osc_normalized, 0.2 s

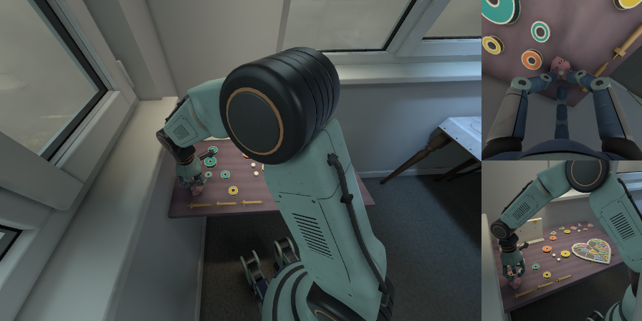R 422 240 67, 1 0 -100, -96 28 0, 18, tips 0 -17 147, 15 8 147, -15 9 147. Base. Camera 53 184 632, 57 -21 -79, -35 -94 0

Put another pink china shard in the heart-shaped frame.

[0.003, 0.020, -0.108, 0.000, 0.000, 0.000, 0.74, 0.000, 0.000, 0.000, 0.000, 0.000, 0.000, 0.000, 0.000, 0.000, 0.000, 0.000, 0.000]
